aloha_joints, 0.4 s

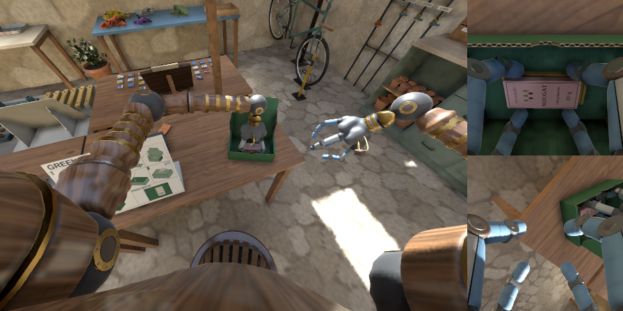R joints 84 83 -91 120 103 -70 2, 566 -334 999, 12 48 -87, 84 42 35, 80, tips 0 -50 179, 50 0 179, 0 50 179, -49 0 179. L joints 19 80 -100 91 79 -80 30, 663 -39 834, 0 0 -100, -72 70 0, 89, tips 0 55 179, 54 0 179, 0 -54 179, -54 -1 179. Torso joints 309. Base. Camera 108 4 1542, 56 6 -83, 10 -99 0
[0.327, 1.388, -1.749, 1.590, 1.380, -1.392, 0.526, 0.46, 0.000, 0.055, 0.179, 0.054, 0.000, 0.179, 0.000, -0.054, 0.179, -0.054, -0.001, 0.179, 1.465, 1.454, -1.588, 2.096, 1.805, -1.215, 0.038, 0.41, 0.000, -0.050, 0.179, 0.050, 0.000, 0.179, 0.000, 0.050, 0.179, -0.049, 0.000, 0.179, 0.309, 0.000, 0.000, 0.000]

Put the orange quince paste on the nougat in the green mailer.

[0.335, 1.434, -1.718, 1.625, 1.422, -1.426, 0.541, 0.46, 0.000, 0.054, 0.179, 0.055, 0.000, 0.179, -0.001, -0.055, 0.179, -0.054, 0.000, 0.179, 1.465, 1.455, -1.587, 2.096, 1.806, -1.215, 0.039, 0.41, 0.000, -0.049, 0.179, 0.049, 0.000, 0.179, 0.000, 0.049, 0.179, -0.049, 0.000, 0.179, 0.308, 0.000, 0.000, 0.000]
